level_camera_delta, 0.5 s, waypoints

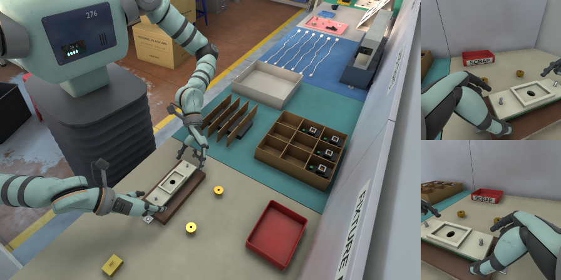R -134 601 362, 39 71 59, 84 0 -55, 46, tips 13 -1 104, 13 79 106, 6 36 62. L -43 602 501, -39 71 -59, -83 0 55, 46, tips 13 1 105, 13 -79 105, 5 -37 62. Base. Camera 657, 2 71 71, 100 -3 0

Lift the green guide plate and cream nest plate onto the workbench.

R507513510500499500496t500503500i500498500m499500500 L493512489501500500493t500497500i500503500m500500500 B501500500
